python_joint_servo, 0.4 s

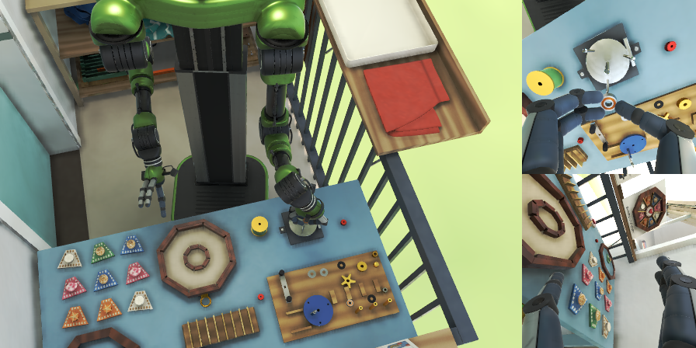R joints -10 -45 138 7 -49 12, 391 -169 153, 99 7 -14, 16 -26 95, 126, tips 0 -75 146, 12 74 147, -12 74 147. L joints 8 -3 127 -37 -103 -128, 422 332 131, 1 0 -100, 25 97 0, 13, tips 0 16 129, 12 -15 131, -12 -12 130. Torso joints 683. Base. Camera 1023 140 1674, -45 2 -89, -1 100 3
right.servo_j([-0.179, -0.790, 2.402, 0.127, -0.860, 0.207])
right.gripper.move(0.126)
right.move_thumb(0.000, -0.075, 0.146)
right.move_index(0.012, 0.074, 0.147)
right.move_middle(-0.012, 0.074, 0.147)
left.servo_j([0.132, -0.045, 2.219, -0.654, -1.801, -2.235])
left.gripper.move(0.013)
left.move_thumb(0.000, 0.016, 0.129)
left.move_index(0.012, -0.015, 0.131)
left.move_middle(-0.012, -0.012, 0.130)
torso.move(0.683)
base.move(0.000, 0.000, 0.000)

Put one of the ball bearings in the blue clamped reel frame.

left.servo_j([0.149, -0.128, 2.284, -0.679, -1.834, -2.174])
left.gripper.move(0.009)
left.move_thumb(0.000, 0.014, 0.128)
left.move_index(0.012, -0.013, 0.130)
